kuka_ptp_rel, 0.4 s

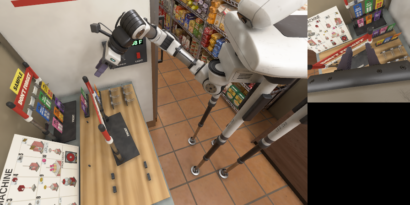R joints 36 109 -54 98 79 -95 51, 781 145 1326, 69 16 -71, 22 -98 0, 34. Torso joints 667. Base. Camera 529 583 1683, 5 -62 -78, -100 -6 -1

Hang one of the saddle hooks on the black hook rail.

PTP_REL {A1 7.76, A2 -8.41, A3 -1.51, A4 11.38, A5 -1.06, A6 2.17, A7 -0.12}
GRIP(39.7)
